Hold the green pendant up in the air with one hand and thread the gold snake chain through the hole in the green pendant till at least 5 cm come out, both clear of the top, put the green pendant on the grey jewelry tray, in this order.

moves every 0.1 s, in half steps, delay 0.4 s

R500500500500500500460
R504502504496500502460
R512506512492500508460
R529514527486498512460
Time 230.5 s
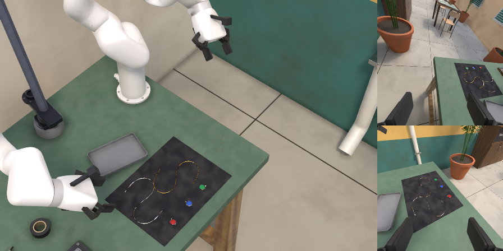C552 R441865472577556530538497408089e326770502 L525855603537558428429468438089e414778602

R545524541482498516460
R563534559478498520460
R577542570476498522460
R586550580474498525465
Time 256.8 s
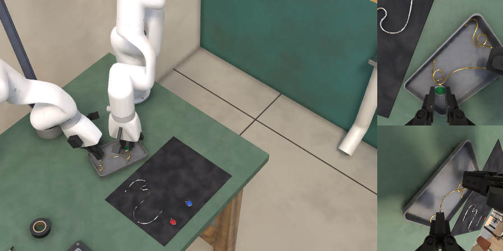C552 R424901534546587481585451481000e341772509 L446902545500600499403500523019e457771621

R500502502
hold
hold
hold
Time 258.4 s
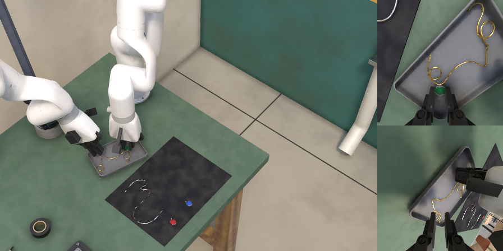C552 R422898536546587480585451482016e338771509 L446906548500600500403500524019e457770618

hold
hold
hold
hold
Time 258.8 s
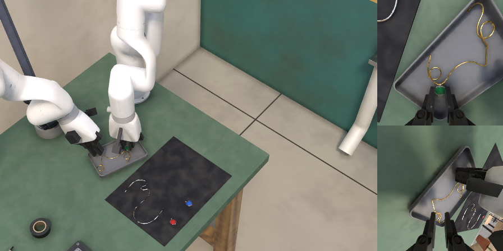C552 R422898536546587480585451481016e338771509 L446906548500600500403500524019e457770618

hold
hold
hold
hold
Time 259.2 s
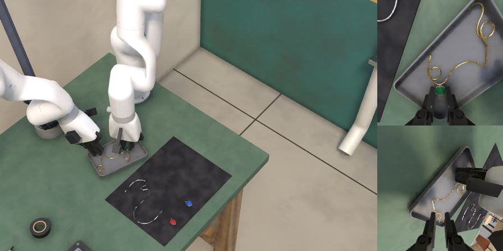C552 R422898536546587480585451482016e338771509 L446906548500600500403500524019e457770618

hold
hold
hold
hold
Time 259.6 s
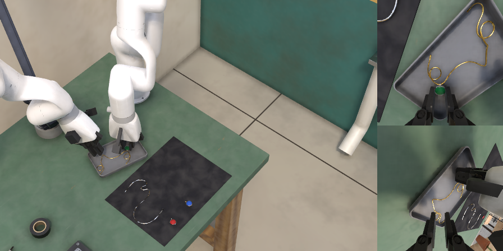C552 R422898536546587480585451482016e338771509 L446906548500600500403500524019e457770618

R494490496 L500502500
R484480492 L500506500500500500513
R468460485
R452442479500500500540 L500500500
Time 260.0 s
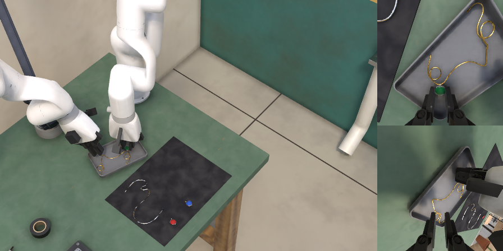C552 R422898536546587480585451482016e338771509 L446906548500600500403500524019e457770618

R439424473500500500540 L500484500
R429418467500500500540e329522443 L500468500
R429422467500500500540 L502448500
R435434473502500502537 L502434502500500500528
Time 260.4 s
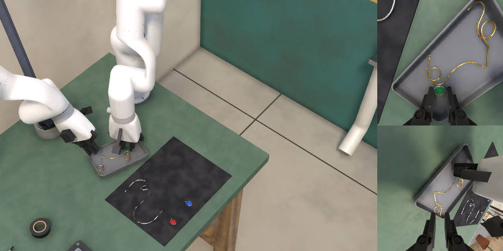C552 R417892534546586480585451482016e331770509 L446907548500600500403500524026e456770617

R454454483 L506420502
R470470489 L510412506e546542597
R484486494 L514408506
L512414508
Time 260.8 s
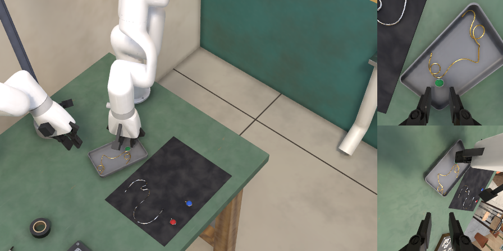C552 R404877528547586480584450482036e299774499 L446900548500600500403500524032e460772625

L508432506
L506456504
L504478502
hold
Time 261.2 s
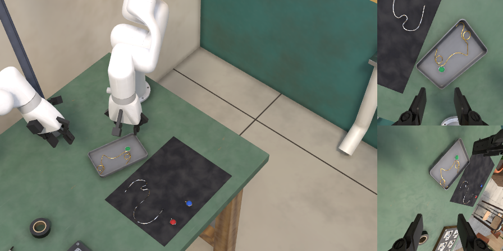C552 R399872526546587481585451482061e285782489 L448883549500600499403500524054e468780644

hold
hold
hold
hold
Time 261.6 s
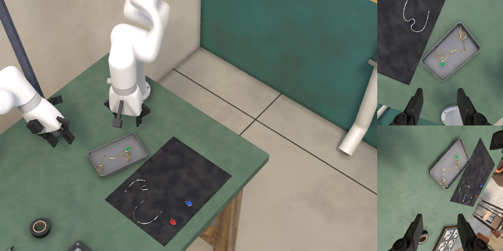C552 R399871526546587481585451481061e286782489 L449875550500600500403500524060e471784651

hold
hold
hold
hold
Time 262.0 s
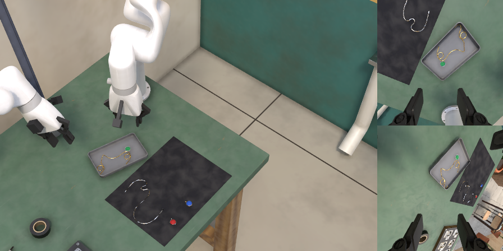C552 R399871526546587481585451481061e286782489 L449875550500600500403500524060e471784650

hold
hold
hold
hold
